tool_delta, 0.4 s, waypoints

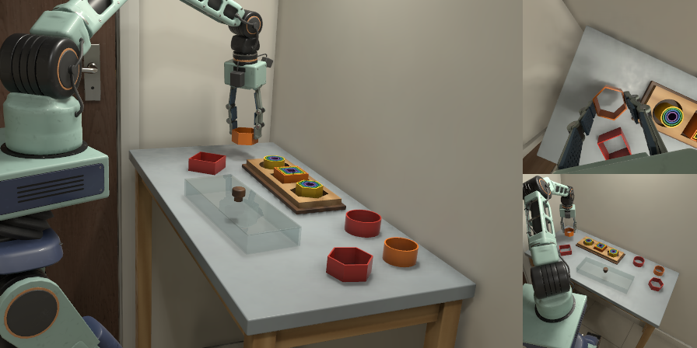R -17 439 1701, 5 99 10, 88 0 -47, 61. Base. Camera 522, 2 31 95, 100 -6 0

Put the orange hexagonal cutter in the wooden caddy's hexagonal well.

R407633465499500508499 B500500500
